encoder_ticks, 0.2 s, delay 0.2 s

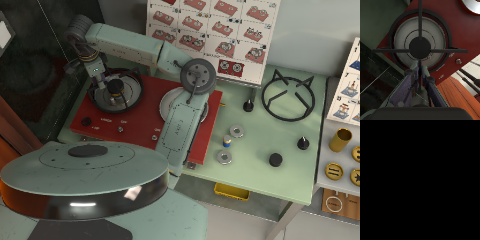R joints 8 111 -80 101 -67 95 -47, 556 347 922, -1 0 -100, -60 -80 1, 6. Torso joints 570. Base. Camera 32 -237 1918, 43 24 -87, 41 -91 -5
2138,3315,1132,3196,1289,3126,1512,6,570,0,0,2048

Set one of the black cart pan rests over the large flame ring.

2137,3305,1115,3214,1268,3109,1522,0,570,0,0,2048
